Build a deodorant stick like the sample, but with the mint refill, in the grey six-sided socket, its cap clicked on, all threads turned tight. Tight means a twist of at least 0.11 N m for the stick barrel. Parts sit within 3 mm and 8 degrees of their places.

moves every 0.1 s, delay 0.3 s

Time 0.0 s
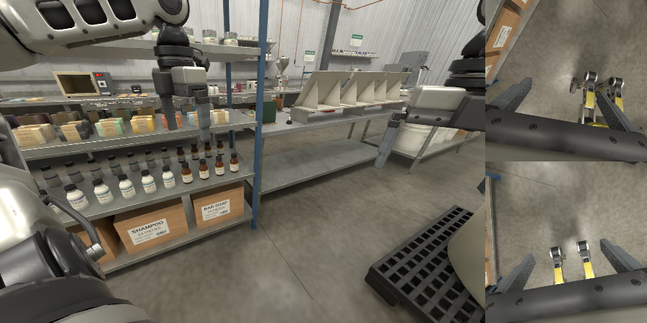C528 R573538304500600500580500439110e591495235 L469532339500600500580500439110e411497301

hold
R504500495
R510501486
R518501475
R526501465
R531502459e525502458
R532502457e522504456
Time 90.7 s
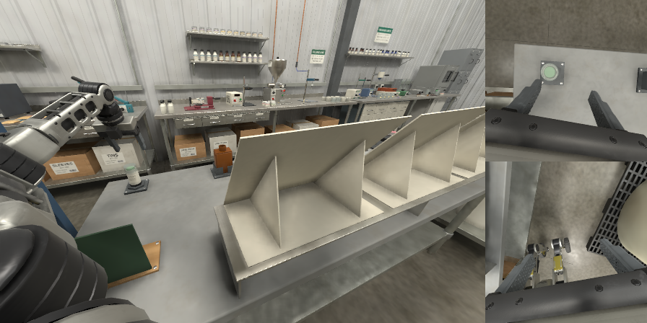C528 R608540258500600500580500440110e613506189 L392565393493594534598500520080e398538306

done
